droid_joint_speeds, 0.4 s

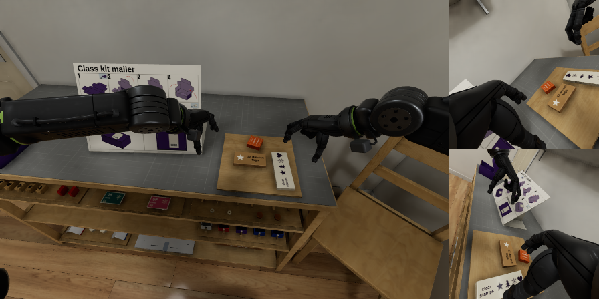R joints 101 62 -99 115 96 -43 4, 497 -147 178, 3 16 -99, 65 75 14, 70, tips 12 -2 105, 20 80 106, 6 80 105, -9 34 55, -18 33 50. L joints 97 53 -95 124 57 -56 64, 506 95 177, 11 -17 -98, -92 35 -16, 72, tips 13 3 105, 20 -81 107, 5 -82 105, -9 -34 55, -18 -32 50. Torso joints 679. Base. Head 6 46. Camera 134 8 531, 69 7 -72, 11 -99 0

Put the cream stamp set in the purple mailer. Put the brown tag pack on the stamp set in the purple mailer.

[-0.24, -0.32, 0.20, -0.64, 0.72, -0.46, -1.14, 0.13, 0.000, 0.000, 0.000, 0.000, 0.000, 0.000, 0.000, 0.000, 0.000, 0.000, 0.000, 0.000, 0.000, 0.000, 0.000, -0.05, -0.59, -0.04, -0.47, -0.04, -0.24, 0.43, 0.21, 0.000, -0.024, 0.005, 0.000, 0.011, 0.001, 0.000, 0.012, 0.000, 0.001, 0.000, -0.005, 0.003, -0.001, -0.001, -0.001, 0.000, 0.000, 0.000, 0.00, 0.00]
